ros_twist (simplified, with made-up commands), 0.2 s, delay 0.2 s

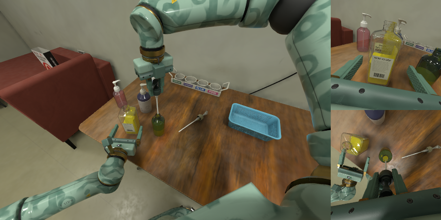R 503 -113 277, -1 -1 -100, 16 -99 0, 29. L 513 26 90, 91 -40 -13, -40 -91 -2, 104. Base. Head -20 48. Camera 168 -27 555, 63 -23 -74, -34 -94 0

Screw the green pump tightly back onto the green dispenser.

right_twist: {linear: {x: 0.000, y: 0.000, z: 0.000}, angular: {x: 0.00, y: 0.00, z: 0.00}}
right_gripper: {position: 0.024}
left_twist: {linear: {x: -0.074, y: -0.207, z: -0.018}, angular: {x: 0.00, y: 0.00, z: 0.00}}
left_gripper: {position: 0.104}
cmd_vel: {linear: {x: 0.000, y: 0.000}, angular: {z: 0.00}}
head: {pan: 0.00, tilt: 0.00}
